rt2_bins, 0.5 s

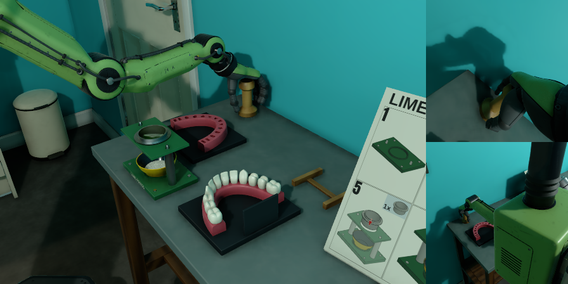R 703 -240 35, 6 -9 -99, 99 -7 7, 58, tips 15 10 124, 22 84 125, 3 82 125, -13 79 122. Base. Camera -82 -1064 589, 53 67 -51, 76 -65 -7

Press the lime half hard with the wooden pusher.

0 127 128 143 130 129 126 99 128 128 128 128 128 128 129 128 128 128 130 127 128 128 128
